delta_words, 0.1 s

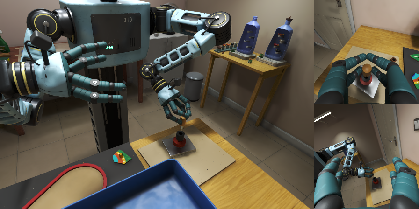R -99 160 366, 87 7 48, 42 37 -83, 112, tips 19 -66 131, 19 66 131, -19 66 131, -19 -66 131. L 124 406 534, 64 55 -53, -64 0 -77, 0, tips 19 7 128, 19 -7 128, -19 -17 131, -19 18 131. Base. Camera 1381, 3 55 83, 100 -5 0

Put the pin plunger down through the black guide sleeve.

R right 0 tipaway 0 L down 6 away 1 tipaway 0t500501501i500499501m500509497r500490497 B500500500
